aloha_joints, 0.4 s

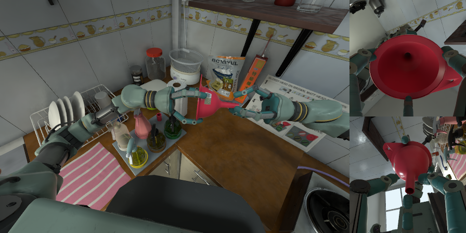R joints 69 65 -78 111 -20 53 -62, 431 -126 382, 0 100 1, -73 1 -68, 41, tips 0 -28 146, 25 14 146, -24 14 146. L joints 45 39 -47 116 -66 42 25, 432 -15 372, 0 -100 6, 100 0 -3, 106, tips 0 67 147, 50 -28 146, -51 -28 147. Torso joints 498. Base. Head 10 49. Camera 103 13 670, 65 11 -75, 17 -99 0
[0.787, 0.679, -0.818, 2.020, -1.146, 0.737, 0.441, 0.75, 0.000, 0.067, 0.147, 0.050, -0.028, 0.146, -0.051, -0.028, 0.147, 1.204, 1.140, -1.355, 1.936, -0.356, 0.921, -1.090, 0.29, 0.000, -0.028, 0.146, 0.025, 0.014, 0.146, -0.024, 0.014, 0.146, 0.498, 0.000, 0.000, 0.000, 0.172, 0.850]

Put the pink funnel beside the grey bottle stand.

[0.936, 0.749, -0.877, 1.973, -1.173, 0.834, 0.565, 0.64, 0.000, 0.058, 0.148, 0.043, -0.023, 0.147, -0.044, -0.022, 0.147, 1.218, 1.302, -1.358, 1.911, -0.367, 1.139, -1.181, 0.29, 0.000, -0.029, 0.146, 0.025, 0.014, 0.147, -0.025, 0.014, 0.146, 0.498, 0.000, 0.000, 0.000, 0.170, 0.850]
